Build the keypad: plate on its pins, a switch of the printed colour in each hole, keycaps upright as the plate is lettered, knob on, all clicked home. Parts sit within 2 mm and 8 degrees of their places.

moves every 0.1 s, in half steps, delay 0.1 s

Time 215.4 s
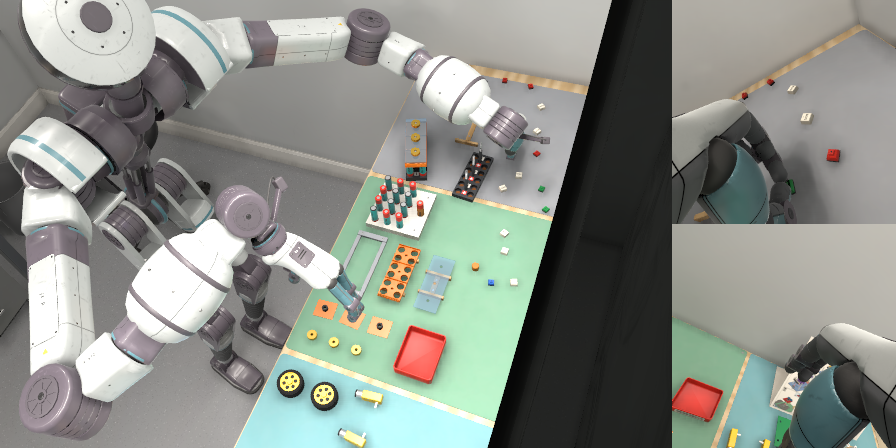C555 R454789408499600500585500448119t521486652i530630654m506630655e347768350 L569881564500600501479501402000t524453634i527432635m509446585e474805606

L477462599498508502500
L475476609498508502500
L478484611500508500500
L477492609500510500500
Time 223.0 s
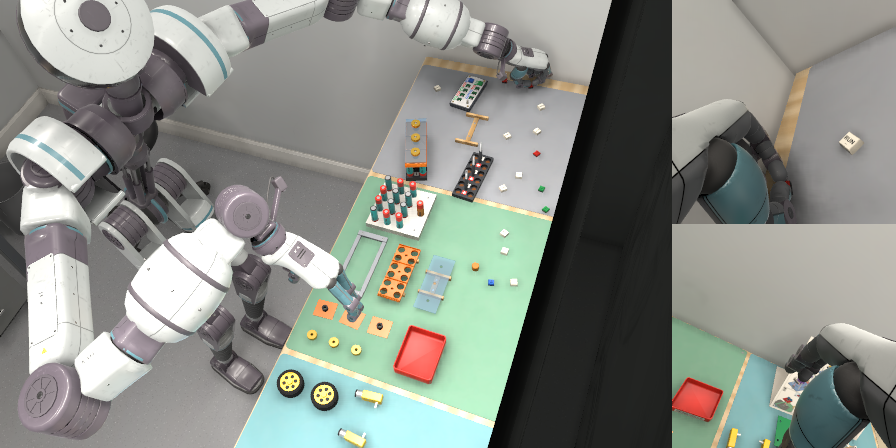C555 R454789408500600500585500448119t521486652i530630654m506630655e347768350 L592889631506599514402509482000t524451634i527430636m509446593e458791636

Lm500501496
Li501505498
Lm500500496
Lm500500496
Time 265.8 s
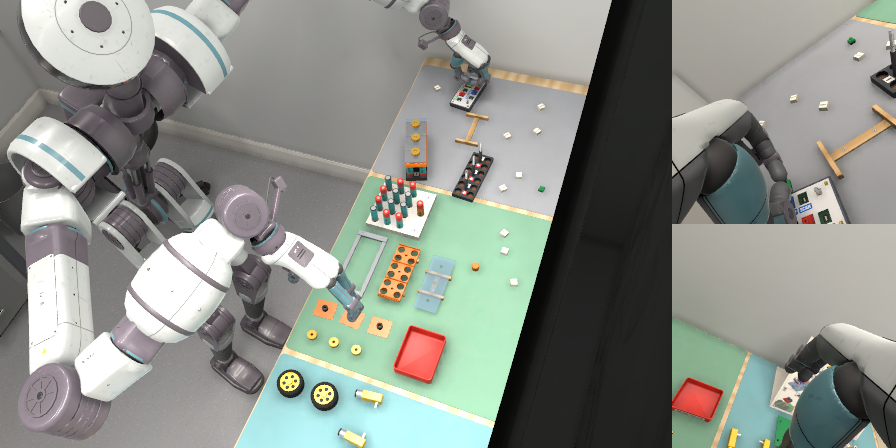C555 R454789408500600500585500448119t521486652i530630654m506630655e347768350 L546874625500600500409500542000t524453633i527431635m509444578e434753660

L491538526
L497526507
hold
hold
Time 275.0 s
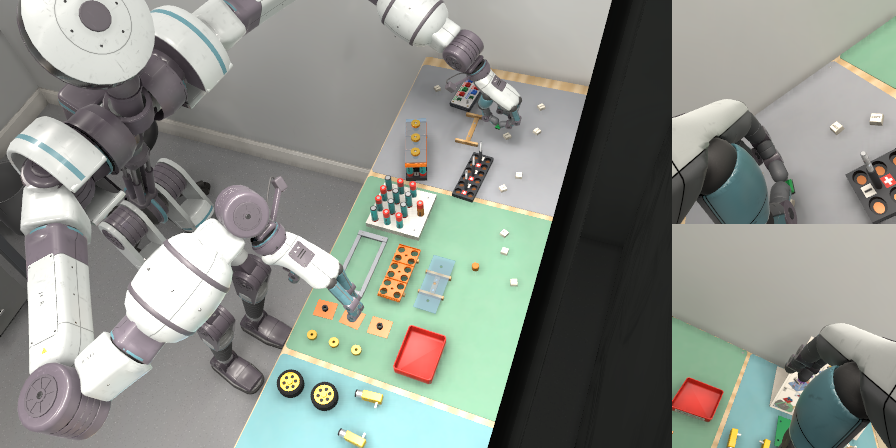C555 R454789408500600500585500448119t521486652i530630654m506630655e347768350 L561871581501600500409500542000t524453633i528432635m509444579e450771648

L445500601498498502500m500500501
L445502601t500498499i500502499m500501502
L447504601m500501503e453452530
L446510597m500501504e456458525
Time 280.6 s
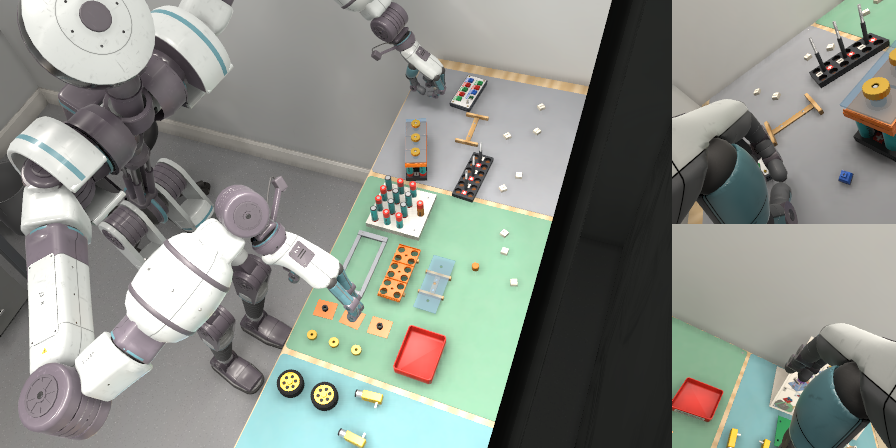C555 R454789408499600500585500448119t521486652i530630654m506630655e347768350 L514874617499600500410500544000t524454633i527429635m509446592e419740665

L485492489500482500500e463526518
L487500488500478500500e467532517
L489502486500476500500e472530514
L486504480500468500500e480532510
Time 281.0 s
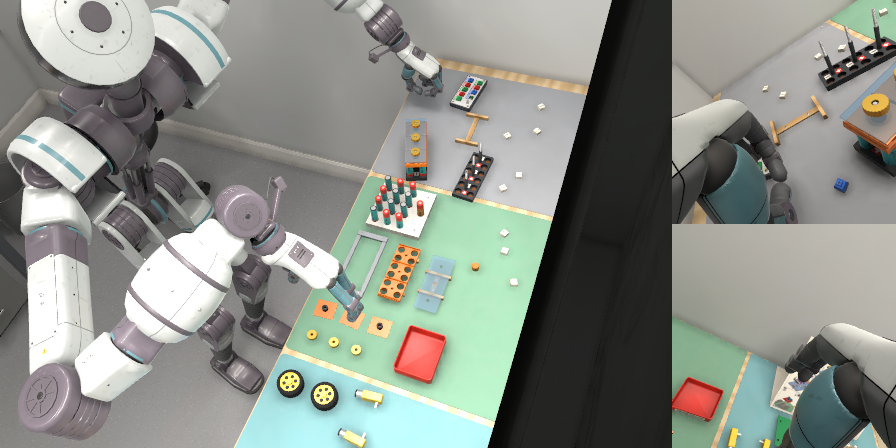C555 R454789408499600500585500448119t521486652i530630654m506630655e347768350 L512872616500600500406500534000t524454633i527429635m509446592e412743668

L481510477500456500500e482536510
L478512474500448500500e487544509
L478518474500442500500
L481524475500442500500
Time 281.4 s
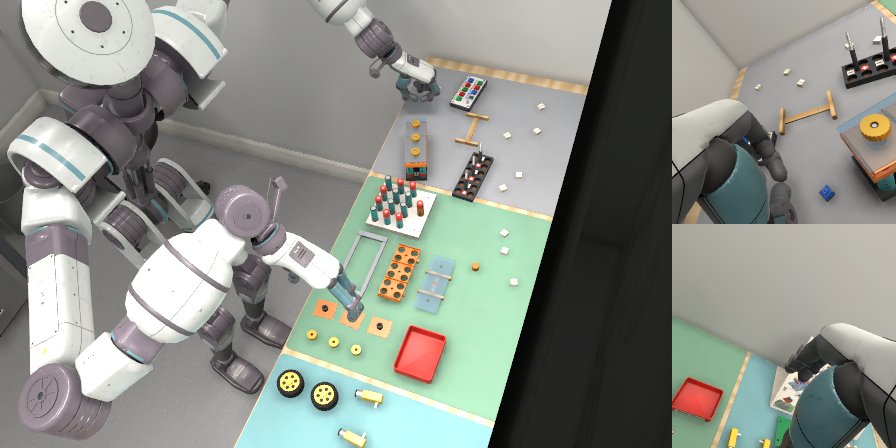C555 R454789408499600500585500448119t521486652i530630654m506630655e347768350 L508874610500600499400500501000t524454633i527429635m509446592e408751670

L484530481502444500500
L489534486502454502500
L492538491502472502500
L495530497502488502500
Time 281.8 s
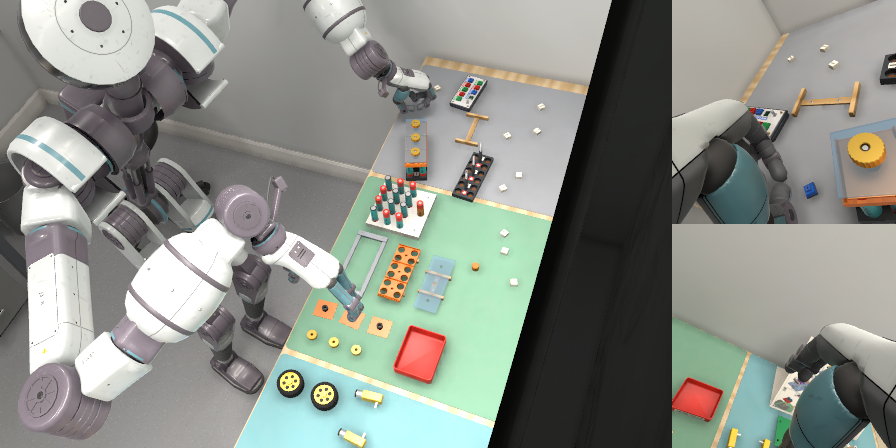C555 R454789408499600500585500448119t521486652i530630654m506630655e347768350 L505880607501600499406500465000t524454633i527429635m509446592e414758669

L496516499
hold
hold
L500500500
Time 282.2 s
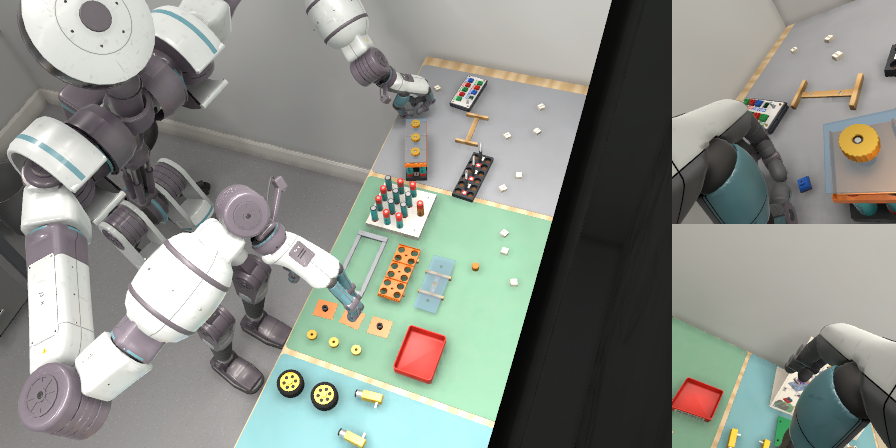C555 R454789409500600500585500448119t521486652i530630654m506630655e347768350 L505883607500600500407500463000t524454633i527429635m509446592e418759667

L505506495
L513518485
L515526483
L512528487
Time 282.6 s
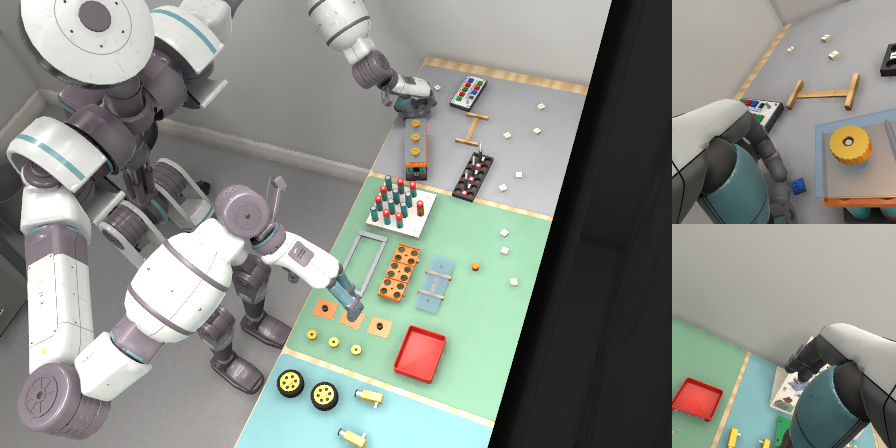C555 R454789408500600500585500448119t521486652i530630654m506630655e347768350 L506884605500600500407500463000t524454633i527429635m509446592e421760666

L507520494
L502510498
hold
hold
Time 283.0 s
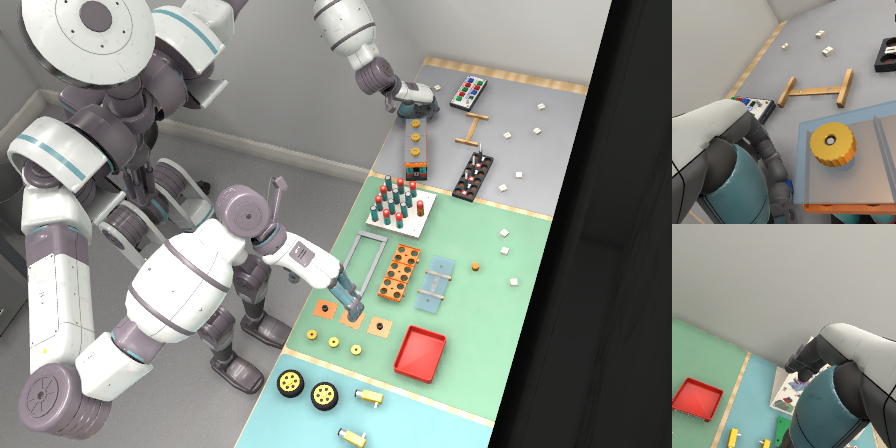C555 R454789408499600500585500448119t521486652i530630654m506630655e347768350 L508889603500600500407500463000t524454633i527429635m509446592e425761664

Lt500497500i500503500
Lt500496500i500505500
Lt500496500i500502500
Lt500499499i500501499
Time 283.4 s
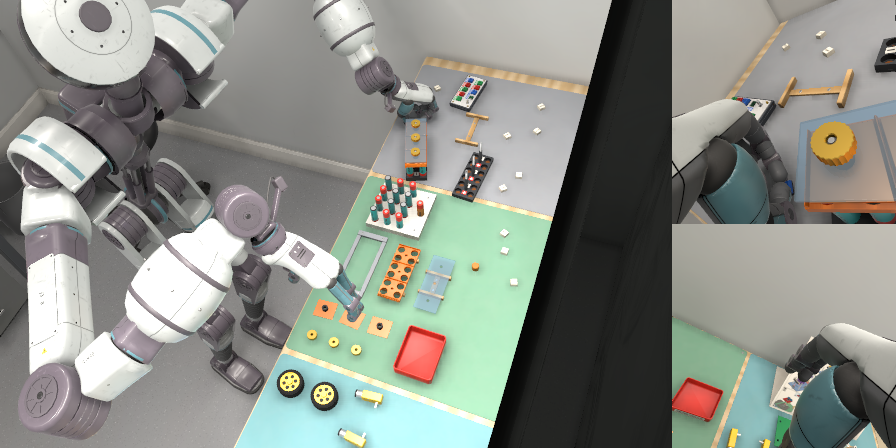C555 R454789408500600500585500448119t521486652i530630654m506630655e347768350 L508888603500600500407500463000t524453634i527432636m509446592e425761664

Lt501497498i501502498m500500497
Li501503498m500501496
Lt501496498i501504499
Lm500500496
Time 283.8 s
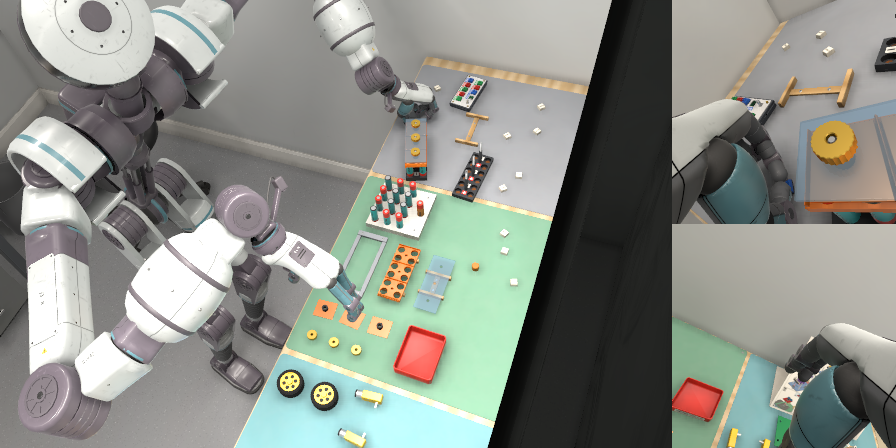C555 R454789408499600500585500448119t521486652i530630654m506630655e347768350 L507888603500600500407500463000t524453633i528432635m509447589e425761664

Lm500500496
Lm500500496
Lm500500496
hold
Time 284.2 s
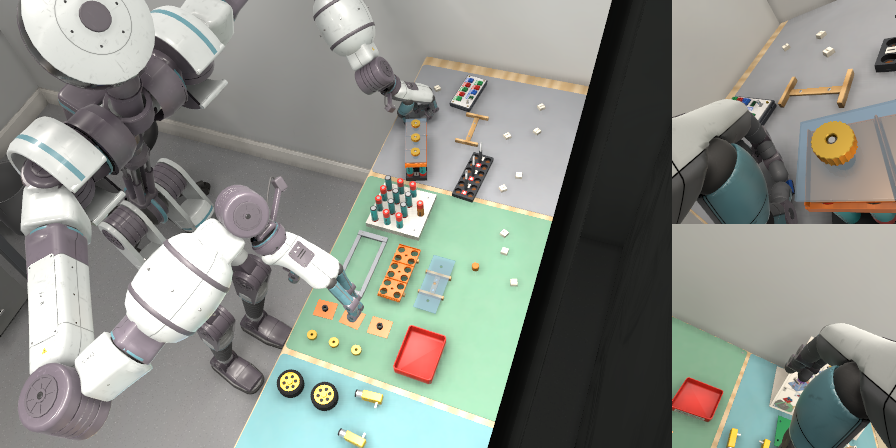C555 R454789408499600500585500448119t521486652i530630654m506630655e347768350 L507888603500600500407500463000t525453634i528432635m509447585e425761664

Lm500500496
L502492500
L502472500
L516452507500510500500t500495498i500504498m500498498
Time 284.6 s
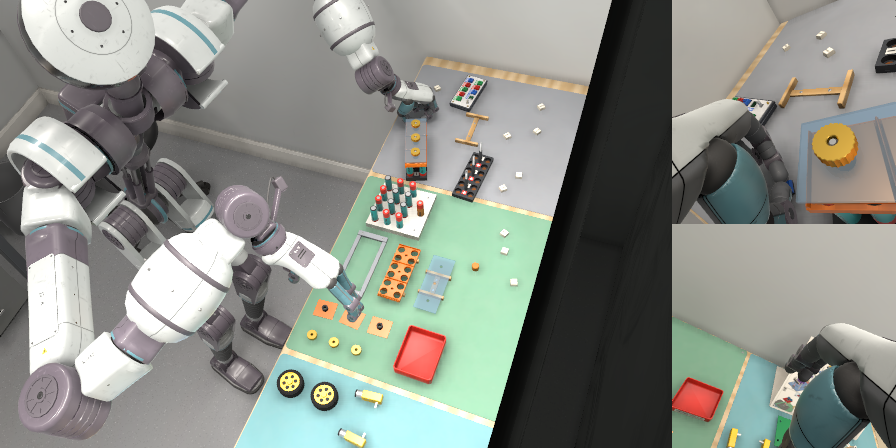C555 R454790408499600500585500448119t521486652i530630654m506630655e347768350 L508887604500600500407500463000t525453633i528432636m509447581e425761664

L538436517498528500500t500496498i500503498m500498499e451486520
L566440532498544500500t500497499i500502499m500499501e457486517
L588456541498554500500m500500504e485486505
L593478544500554500500e509488496
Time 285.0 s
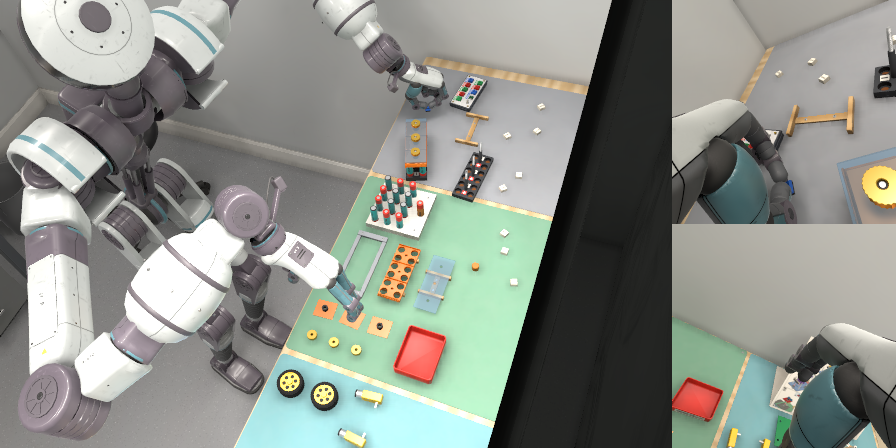C555 R454789408500600500585500448119t521486652i530630654m506630655e347768350 L517876608499600500401499484000t524453634i527432636m509445580e417758668

L586490540500546498500e523490491
L572500532498538498500t501496498i501503498
L563500530498534498500i501504498m500500499
L555504528500530498500m500500497
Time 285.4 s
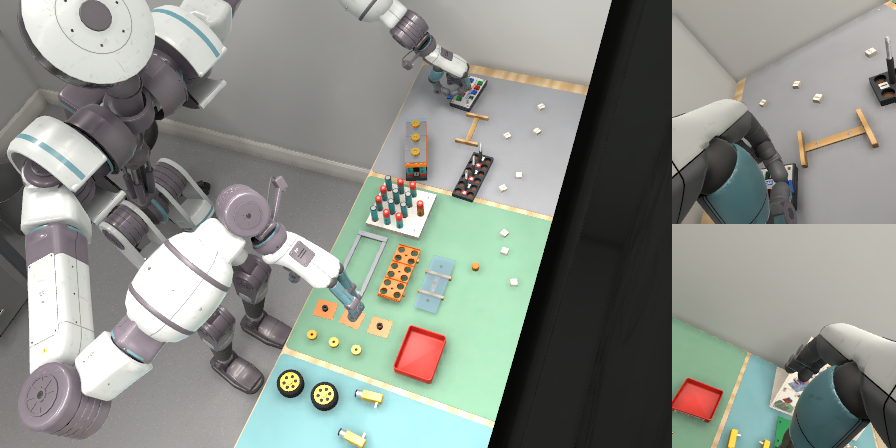C555 R454789408500600500585500448119t521486652i530630654m506630655e347768350 L532874614499600500401499513000t524453634i527432636m509445583e421756666

L548508523500526498500t500495498
L545512521500524498500m500499497
L543514520500522498500
L536520517500516498500
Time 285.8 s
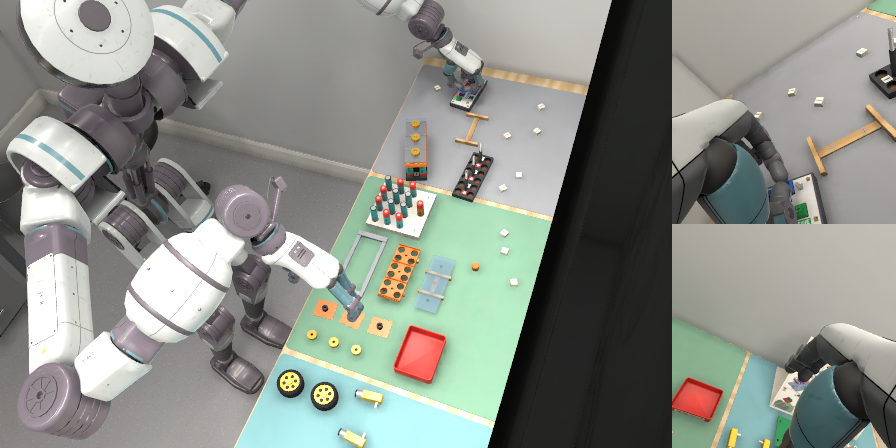C555 R454789408500600500585500448119t521486652i530630654m506630655e347768350 L543876620499600500406500534000t524453634i528432636m509444579e429757662

L527528511500510500500
L516524507
hold
Lt500496498
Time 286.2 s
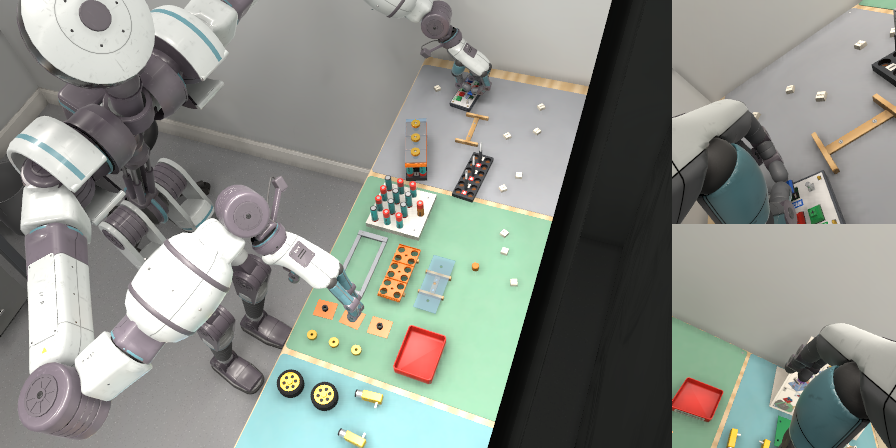C555 R454789408499600500585500448119t521486652i530630654m506630655e347768350 L548881622499600499408499540000t524453634i528432636m509444579e435761659

Lt500498498i500502498m500500501
Li500502499m500501503
Lm500501504
L500504500m500501504
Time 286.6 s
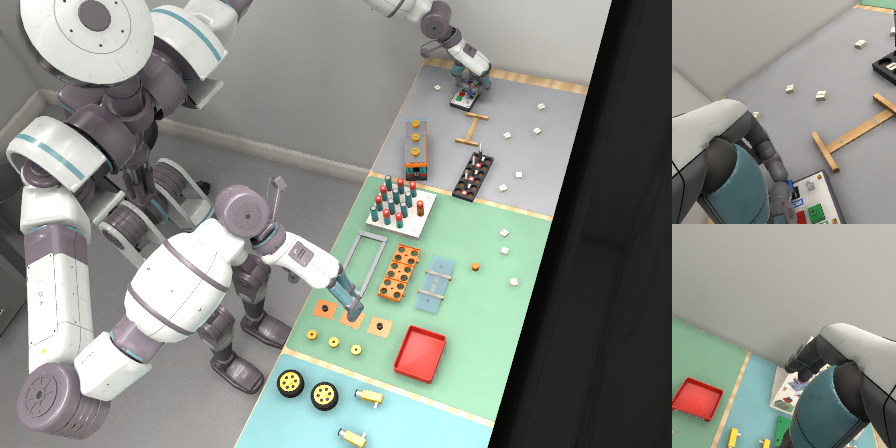C555 R454789408500600500585500448119t521486652i530630654m506630655e347768350 L548880622499600500408500540000t524453633i527432635m509444580e435761659

L502508500502498498500
L504514501
L502516500
L500518500
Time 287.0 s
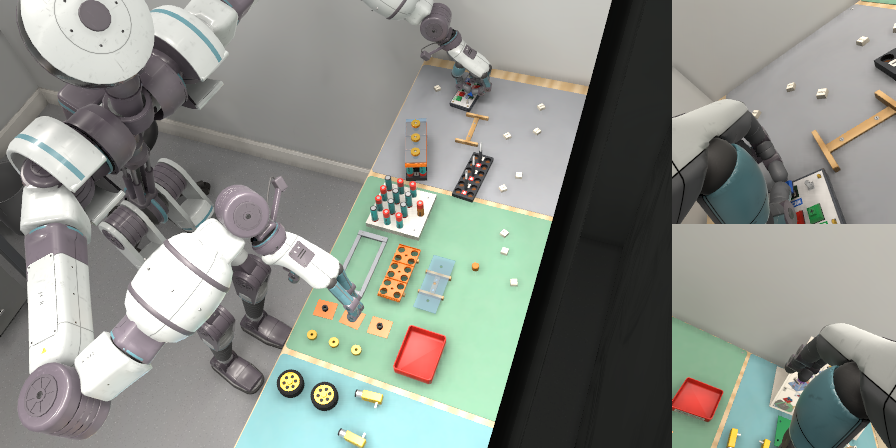C555 R454789408499600500585500448119t521486652i530630654m506630655e347768350 L548882622500600500408500539000t524453633i527432636m509445584e435761659

L500516500
L500514502
hold
hold
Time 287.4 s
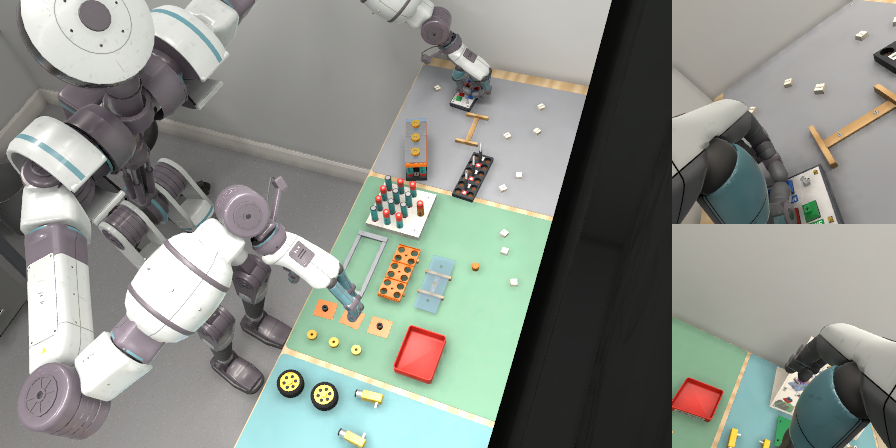C555 R454789408500600500585500448119t521486652i530630654m506630655e347768350 L548885622501600500408500539000t524453633i527432635m509445584e437762658

hold
L500508500t500496499i500503499
L500514500t501493497i501506497
L500522500t502488494i502511494
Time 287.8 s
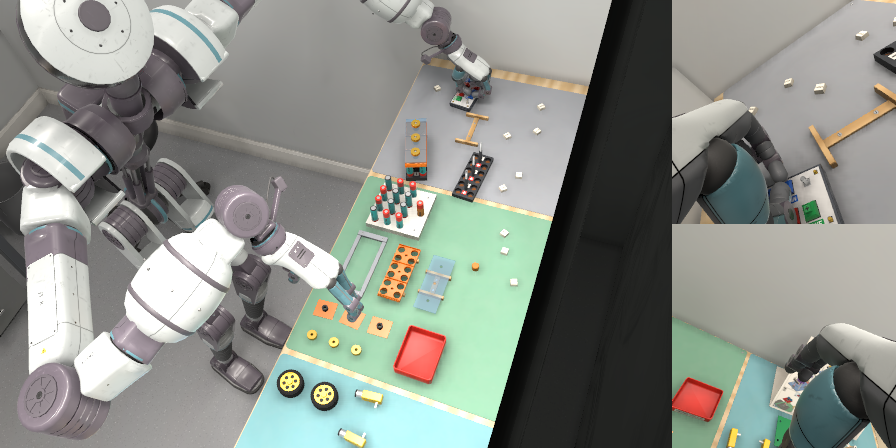C555 R454789408500600500585500448119t521486652i530630654m506630655e347768350 L548885622501600500408501539000t524453633i527432635m509445584e437762658

L498528500t503482490i503516490m500500498
L498530500t503481490m500499497
Lm500500497
Li502517491m500499497
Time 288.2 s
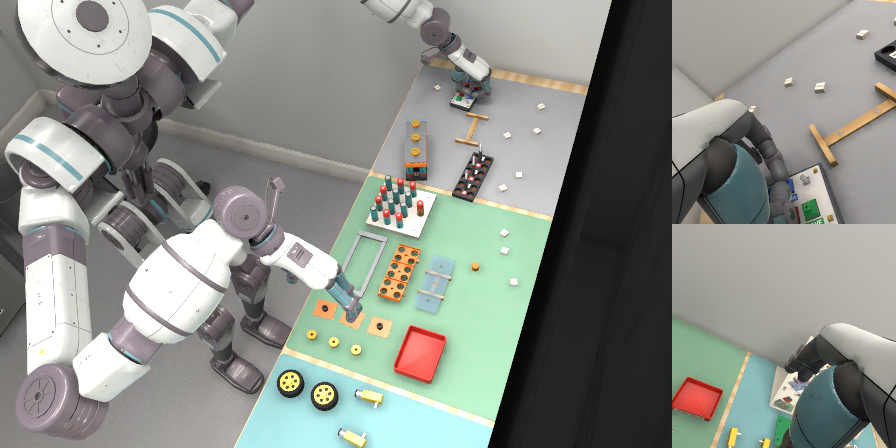C555 R453789408500600500585500448119t521486652i530630654m506630655e347768350 L549886623501600500408501539000t525453632i529432634m509445582e438762657

hold
L498524498t501485493i501513493
L500512498t501495498i501505498m500500501
L500500498t501500500i501500500m500501502
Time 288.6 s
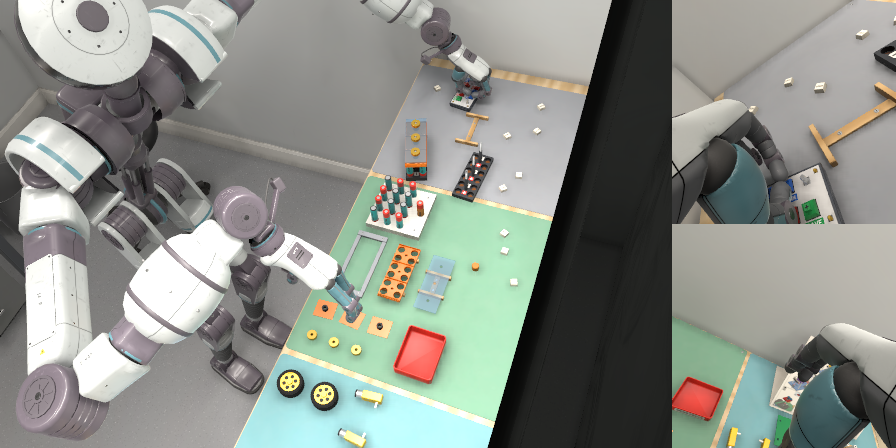C555 R454790408500600500585500448119t521486652i530630654m506630655e347768350 L548886622501600500408501539000t525453633i529432634m509444579e438762657

L500498498t500501500i500499500
L500496498t500500499i500500499
L501480496i500499500
L507462493500502500500t500502500i500498500
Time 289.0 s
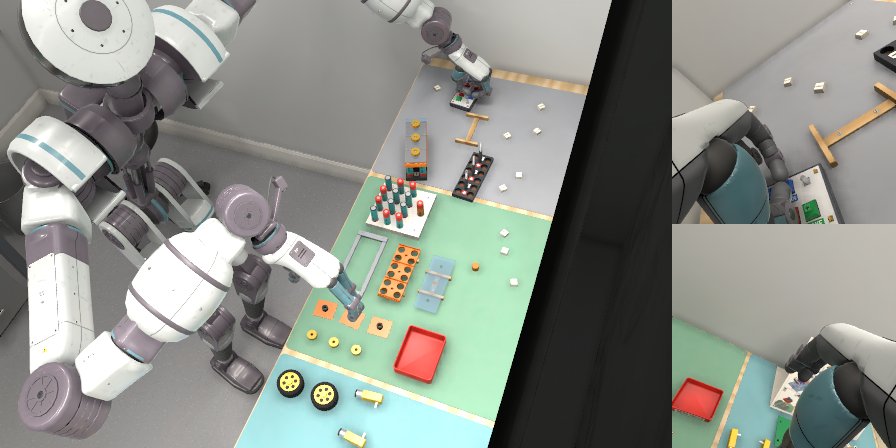C555 R454789409499600500585500448119t521486652i530630654m506630655e347768350 L548885622500600500408500539000t525454632i529432634m509445581e437762658

L530448478500508500500t500507501i499493501m500500502
L555450460500514500500i498492501m500501506
L578462443500520502500t499505501m500500508
L591478435500524502500m500500507
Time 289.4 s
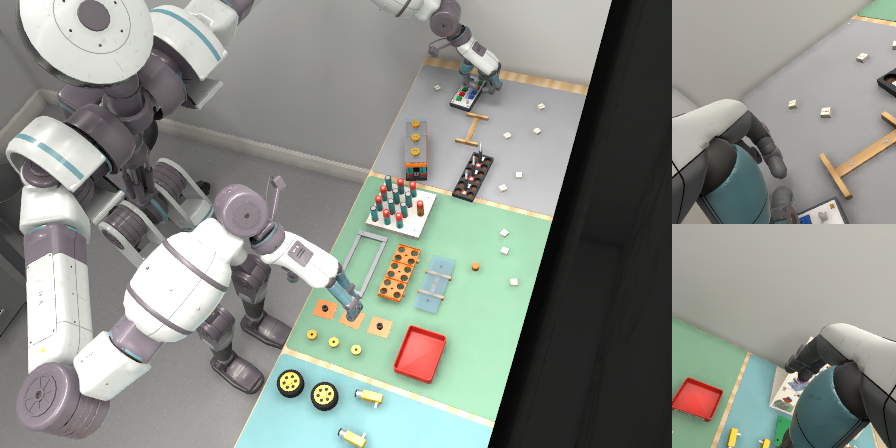C555 R454789409500600500585500448119t521486652i530630654m506630655e347768350 L554876618501600500410501544003t525459633i528426635m509446584e438762657

L596492429500526500500i499499500m500500505
L598498429500526500500m500500503
L596504431500526500500m500500502
L594510432500526500500
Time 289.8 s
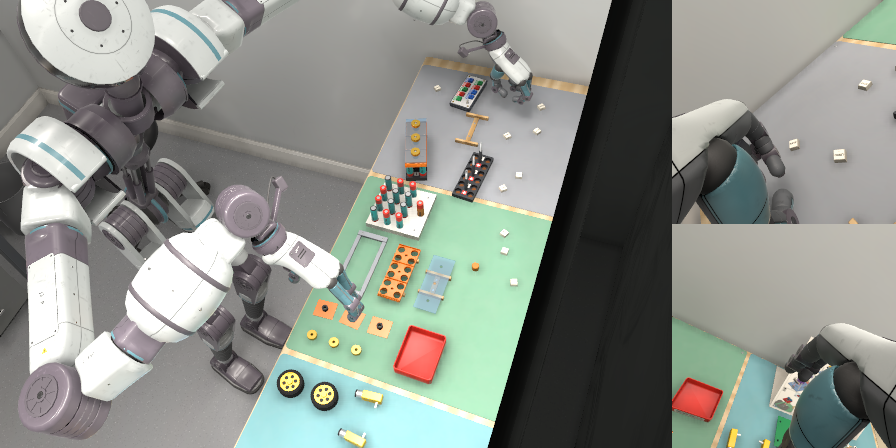C555 R454789408499600500585500448119t521486652i530630654m506630655e347768350 L576873602499600500421500561006t524461633i527423635m509446592e454770645

L587526437500522498500
L578538443502520498500
L552544463
L527540480502504500500
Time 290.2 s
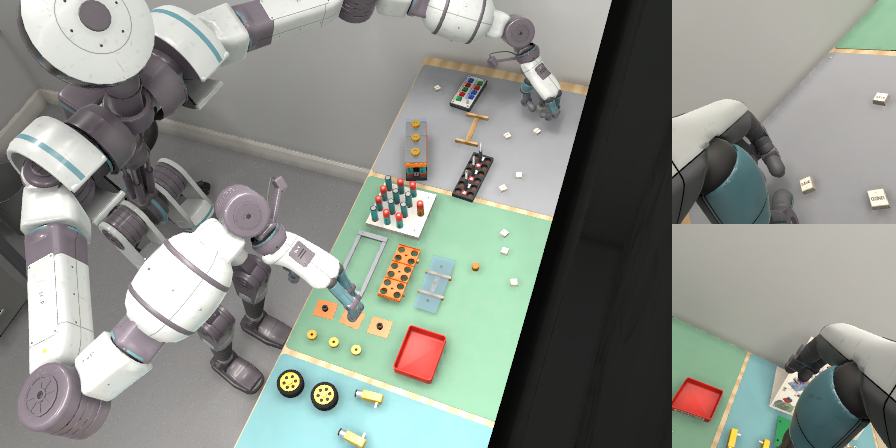C555 R454789408499600500585500448119t521486652i530630654m506630655e347768350 L593879589499600499432500573006t524461633i527423635m509446592e471783623

L508524498
Lm500500501
hold
hold
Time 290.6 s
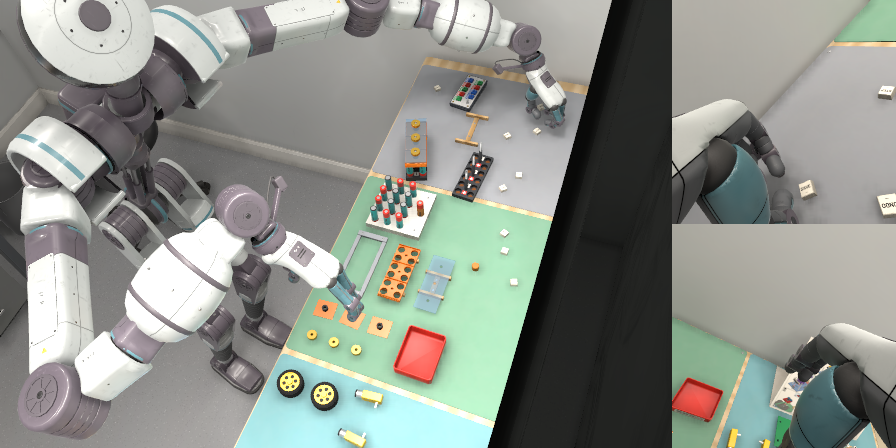C555 R454789409500600500585500448119t521486652i530630654m506630655e347768350 L594883588499600500432500573006t524461633i527423635m509446593e475788614

hold
hold
hold
L502500502
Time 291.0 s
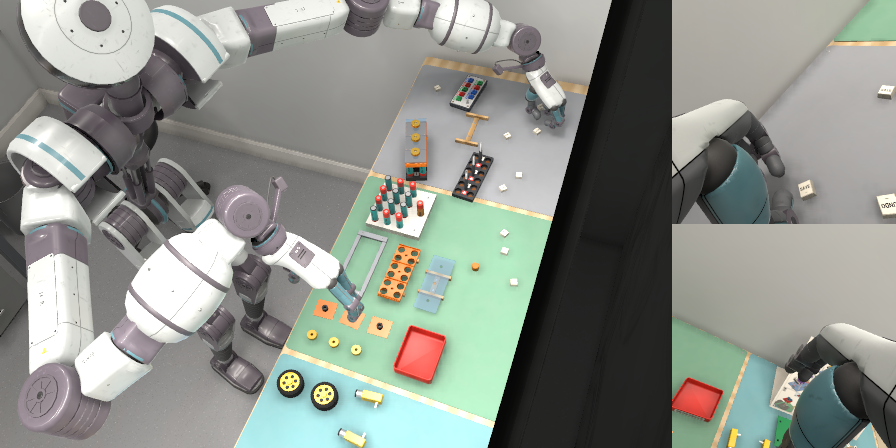C555 R454789408499600500585500448119t521486652i530630654m506630655e347768350 L594883588499600500432500573006t524461633i527423635m509446593e475788615

hold
hold
hold
L493510493
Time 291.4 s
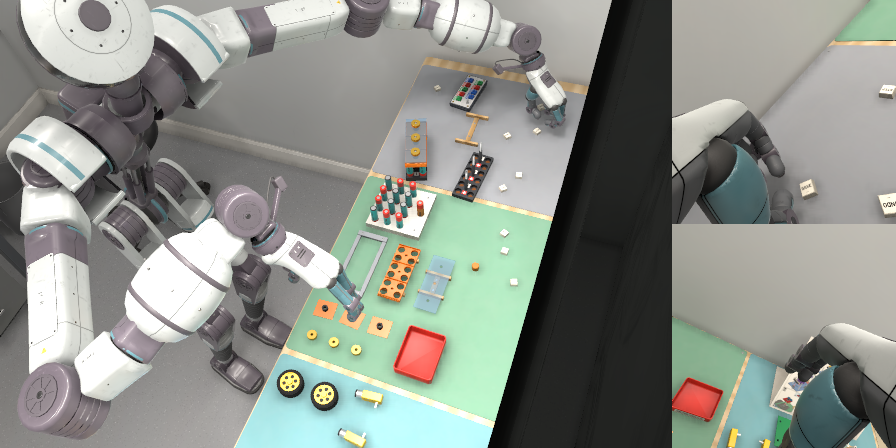C555 R454789408500600500585500448119t521486652i530630654m506630655e347768350 L595883588499600500432500573006t524461633i527423635m509446593e475788614

L485518489
L481526488500502498500
L483528489
L490526492e498504502
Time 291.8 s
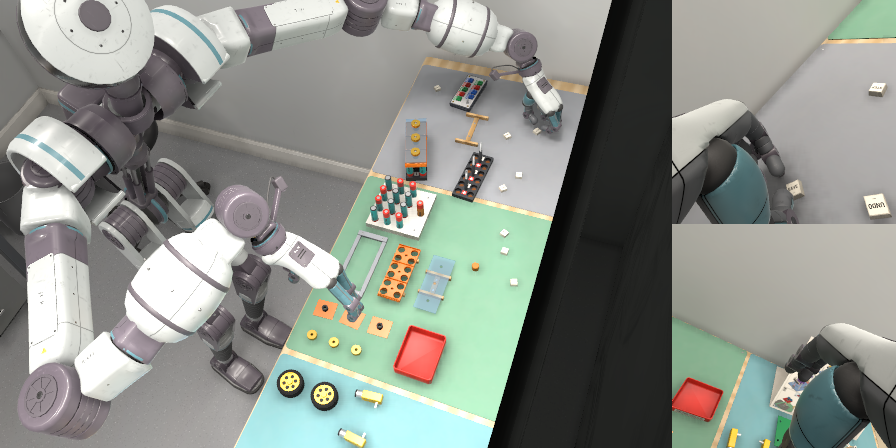C555 R454789408499600500585500448119t521486652i530630654m506630655e347768350 L592887586500600500432500574006t524461633i527423635m509446593e474789616

L495522495
hold
hold
hold
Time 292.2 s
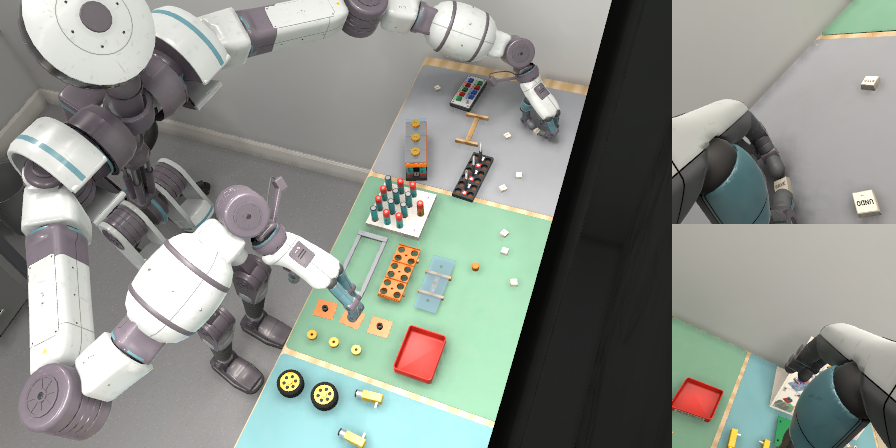C555 R454789408499600500585500448119t521486652i530630654m506630655e347768350 L591891585500600500432500574006t524461633i527423635m509446593e474790616

Lt500496500i500503501
L500502500t500495500i500504501
Li500505500
Lt500496500i501506500
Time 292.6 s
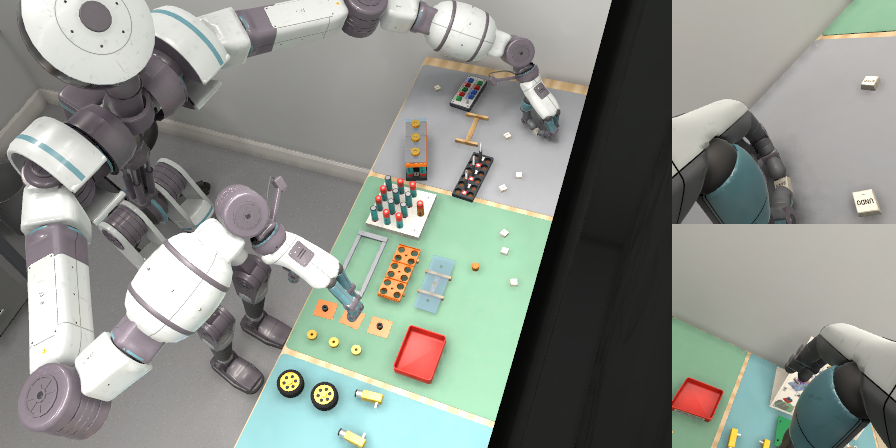C555 R454789408500600500585500448119t521486652i530630654m506630655e347768350 L591891585500600500432500574002t524458634i527425636m509446593e474790616

L500500500t501500499i501503498m500500499
Lt501497497i501505497m500500497
Lt501494496i501507495m500501496
Lt501493496m500500496
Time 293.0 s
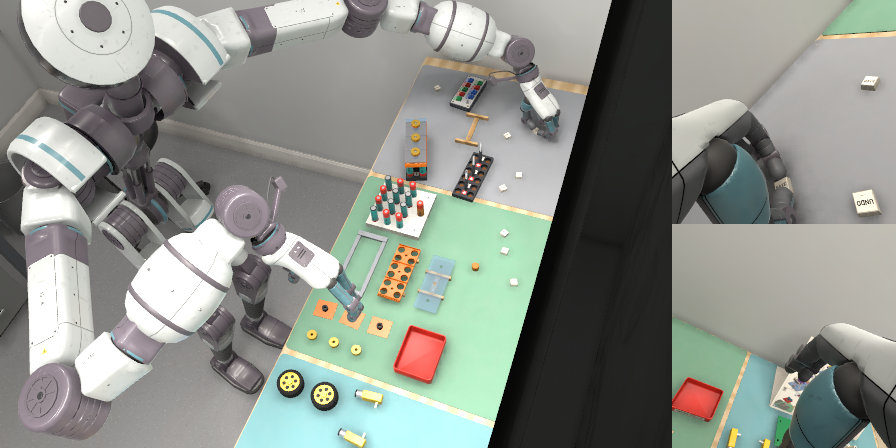C555 R454789408499600500585500448119t521486652i530630654m506630655e347768350 L591891585500600500432500574002t524459633i527427636m509446591e474790616

Lt501492497i501507497m500500496
Lm500500496
Lm500500496
hold
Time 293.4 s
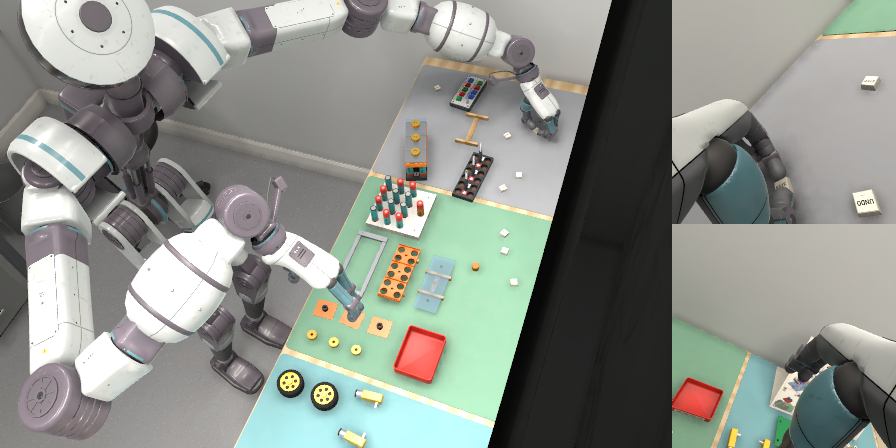C555 R454789408499600500585500448119t521486652i530630654m506630655e347768350 L591890585500600500432500574002t524459634i527427636m509446586e474790616

Lm500500496
hold
Lm500500496
hold
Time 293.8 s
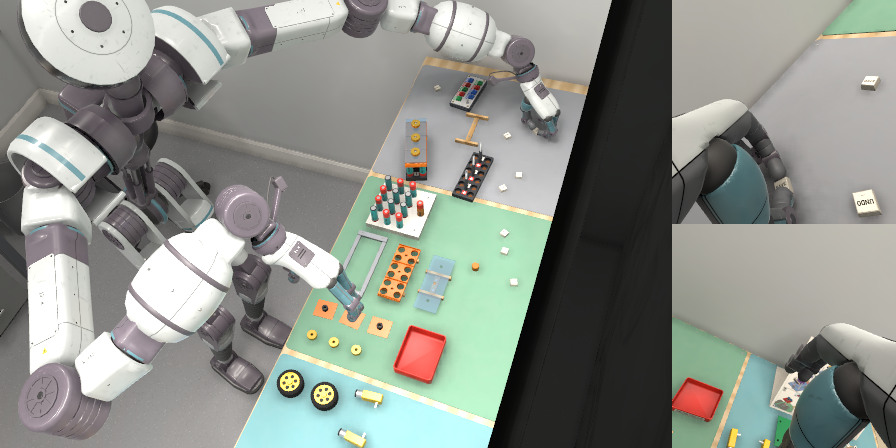C555 R454789408499600500585500448119t521486652i530630654m506630655e347768350 L591890585500600500432500574002t524459634i527427636m509446582e474790616

L498500500
Lm500498498
hold
hold
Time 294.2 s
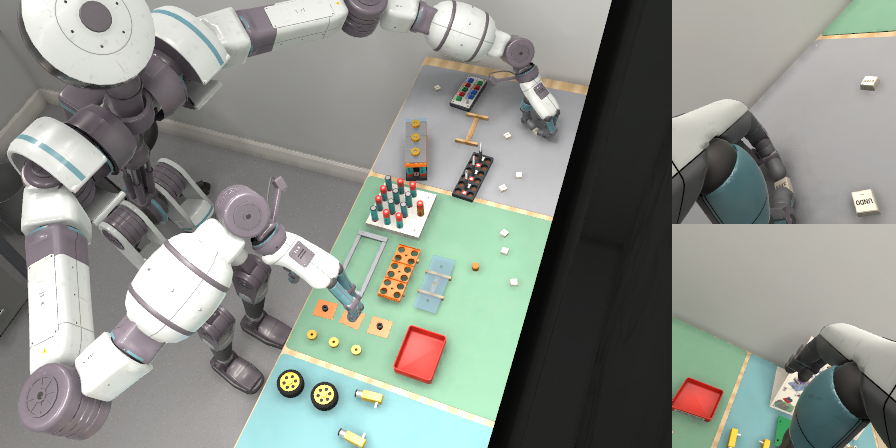C555 R454789408499600500585500448119t521486652i530630654m506630655e347768350 L591890585500600500432500574002t524458634i527427636m509445579e473790616

L500482500
L496464503500498500500
L480440514500494500500
L460432526500490500500
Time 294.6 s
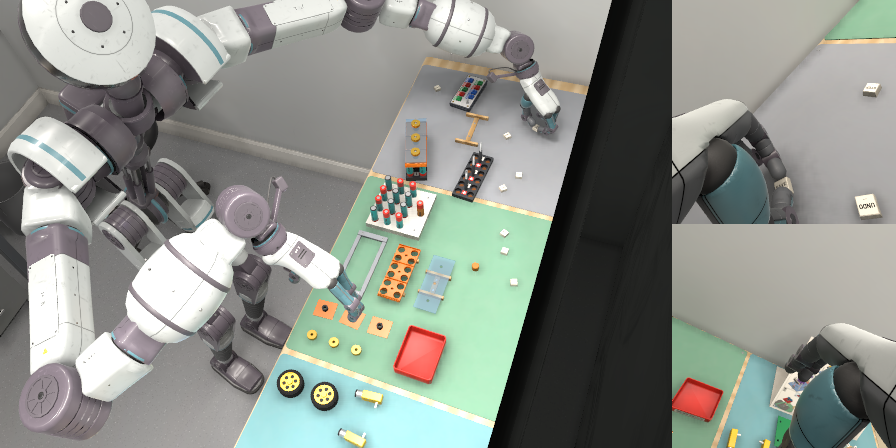C555 R454789408499600500585500448119t521486652i530630654m506630655e347768350 L590886586500600500432500573003t524458634i527427636m509444578e473788619

L437438543500484500500
L419454553498480502500
L408474560498478502500
L406484562498478500500
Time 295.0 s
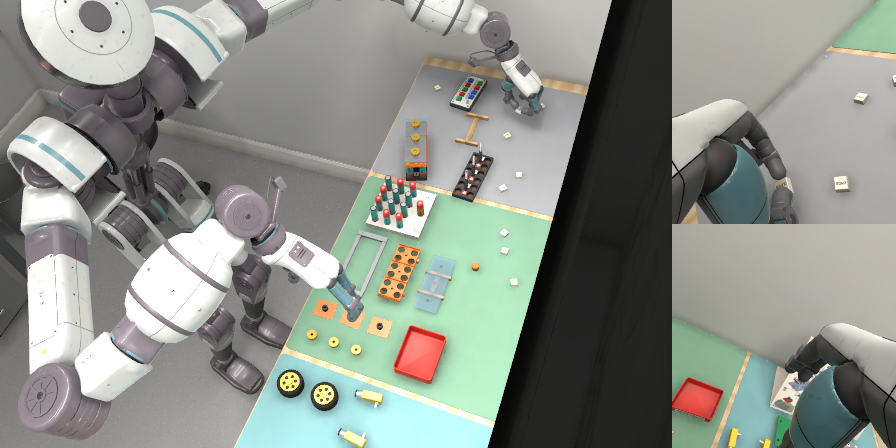C555 R454789408499600500585500448119t521486652i530630654m506630655e347768350 L579875593500600501425500566003t524458634i527427636m509444578e461775637

L406494562498478500500
L404498562498480502500
L406502562498480502500
L409506563500478502500e426460550
